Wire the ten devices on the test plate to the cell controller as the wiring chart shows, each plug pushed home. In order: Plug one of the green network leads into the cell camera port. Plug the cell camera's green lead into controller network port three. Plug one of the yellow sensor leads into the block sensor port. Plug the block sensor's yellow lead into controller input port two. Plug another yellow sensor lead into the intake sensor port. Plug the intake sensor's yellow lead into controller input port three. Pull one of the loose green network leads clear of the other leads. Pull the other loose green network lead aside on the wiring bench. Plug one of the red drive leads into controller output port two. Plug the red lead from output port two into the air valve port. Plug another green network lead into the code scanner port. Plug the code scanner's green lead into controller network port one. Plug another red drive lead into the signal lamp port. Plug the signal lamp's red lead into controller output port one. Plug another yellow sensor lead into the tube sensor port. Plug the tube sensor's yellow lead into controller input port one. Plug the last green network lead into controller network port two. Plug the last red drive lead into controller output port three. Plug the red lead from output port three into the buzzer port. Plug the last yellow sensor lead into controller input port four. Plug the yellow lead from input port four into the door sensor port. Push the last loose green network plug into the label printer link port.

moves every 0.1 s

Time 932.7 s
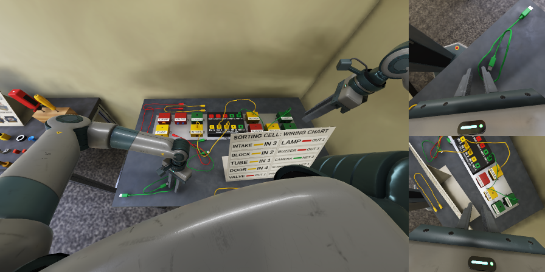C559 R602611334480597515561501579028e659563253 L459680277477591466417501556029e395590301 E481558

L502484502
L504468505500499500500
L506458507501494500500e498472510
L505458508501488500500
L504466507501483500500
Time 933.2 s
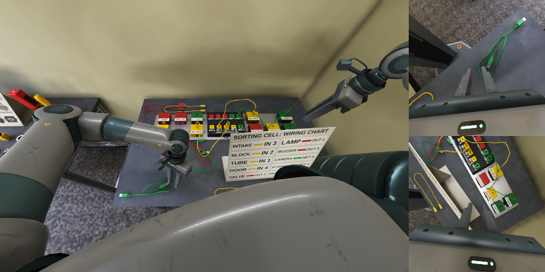C559 R602611334480597515561501579028e659563253 L461667280480592465413500549029e393582303 E481558

L503474505501479499500
L502480504501477499500
L502482504501476499500
L502483504501477500500
L503484503501477500500
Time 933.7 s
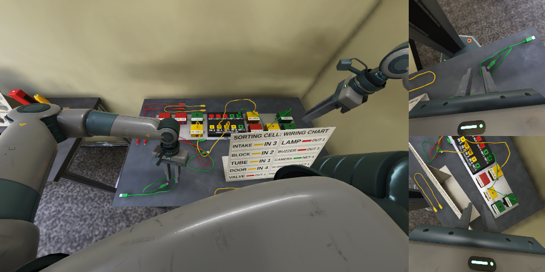C559 R602611334480597515561501579028e659563253 L463658283493592462401500517029e385578300 E481558

L502484504502477500500
L502484504502476500500
L502484505502476500500
L503484506501476500500
L503484507501477500500
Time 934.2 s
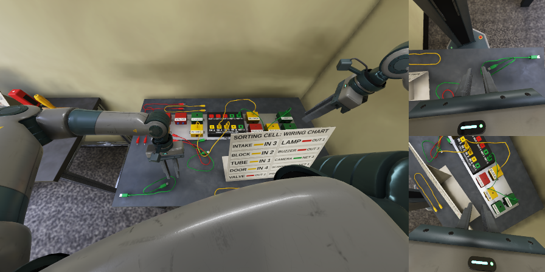C559 R602611334480597515561501579028e659563253 L464652285506593465402500482029e378575296 E481558

L503485508501477500500
L503486508502477500500e486490492
L504486509502476500500e488493492
L504487510502476500500e490493493
L504489511501476500500
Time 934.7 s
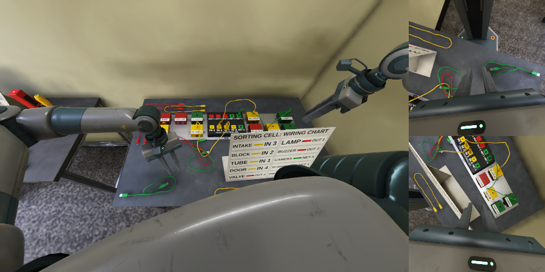C559 R602611334480597515561501579028e659563253 L466646290517594471414500449029e372573292 E481558

L504491513501477501500
L504493513501477501500
L505495514501477501500
L504497515502476501500
L504500515502476501500
